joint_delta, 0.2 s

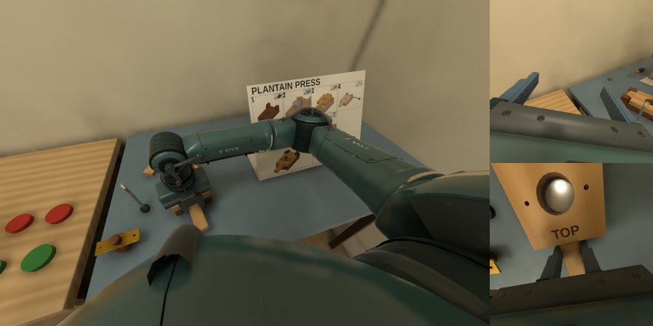R joints 75 9 -86 103 -105 94 82, 352 44 45, 1 0 -100, 19 -98 0, 32. L joints 1 40 47 111 97 -69 127, 441 446 277, 88 -47 -7, -47 -83 -29, 110. Torso joints 398. Base. Head -18 48. Camera 104 -24 464, 64 -21 -74, -31 -95 0

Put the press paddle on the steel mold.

R501500501501501501500522 B500500500 E500500
